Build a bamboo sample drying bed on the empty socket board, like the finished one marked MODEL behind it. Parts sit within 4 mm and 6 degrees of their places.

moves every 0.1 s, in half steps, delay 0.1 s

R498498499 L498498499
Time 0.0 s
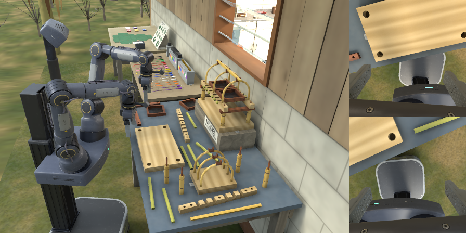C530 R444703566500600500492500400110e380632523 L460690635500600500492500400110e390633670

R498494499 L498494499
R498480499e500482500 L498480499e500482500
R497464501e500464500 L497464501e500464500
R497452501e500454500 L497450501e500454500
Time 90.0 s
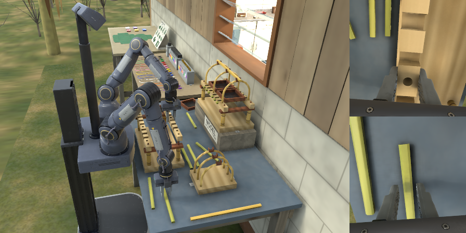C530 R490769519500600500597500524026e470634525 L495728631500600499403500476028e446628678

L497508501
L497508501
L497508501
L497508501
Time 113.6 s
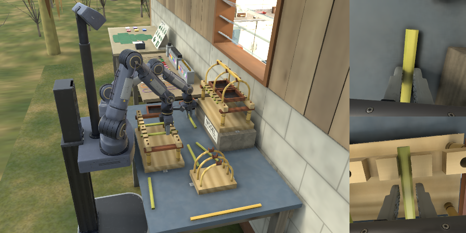C530 R490736611500600500524500403024e446617585 L529775723511599502596489525015e469666694

R497454492500502500503 L493448497
R491442472500514500500 L488418492500502500500
R489448448500526500500e459480452 L484404488499506502500
R487468434500532500500 L480396482500510500500
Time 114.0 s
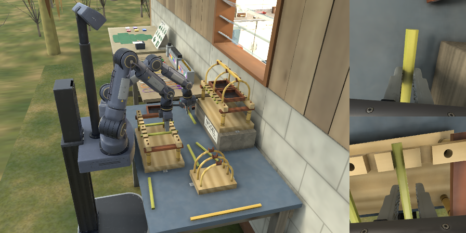C530 R489727607500600500517500401027e442614579 L527763722511599502596489524015e466658693

R485490429500536500500 L475396473500514500500
R484506426500536500500 L471402464499518502500
R485514424498536499500 L466406455499524502500
R485520424498536499500 L461418446500532500500
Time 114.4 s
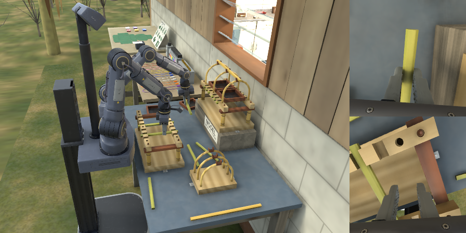C530 R486726592500600500491500400027e436612569 L522741716511599501599489513015e456642690

R484524426500538500500 L458432438500536500500
R486526427500538500500 L457448436499536502500
R486528427500536500500 L459458437499536502500
R485528429498536499500 L463472438500536500500
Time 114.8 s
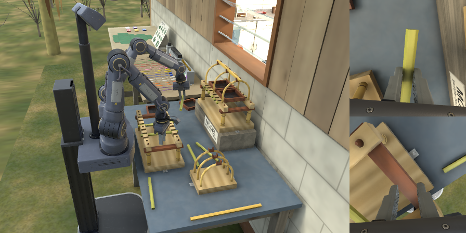C530 R483731576500600500464500407027e436611564 L514728704511599498599489487015e444630686

R484530426498536499500 L463478438500538500500
R484532426500536500500 L463484438500536500500
R484534426500536500500 L463490438499536502500
R484534426500538500500 L462494436499538502500
